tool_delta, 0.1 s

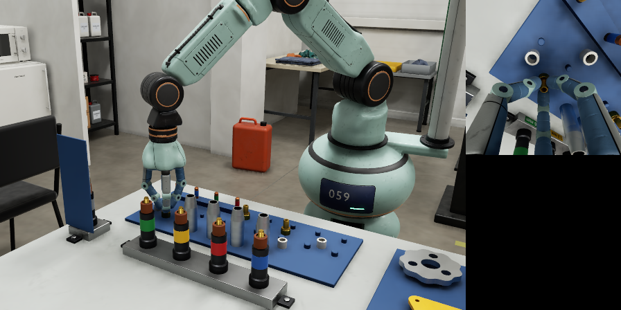R -141 430 932, 0 100 0, 95 0 -30, 10, tips 0 -12 147, 12 7 147, -11 7 147. Base. Camera 469, 1 32 95, 100 -2 0

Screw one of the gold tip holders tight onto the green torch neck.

R500500500500500500490t500501499i499500499m501499499 B500500500
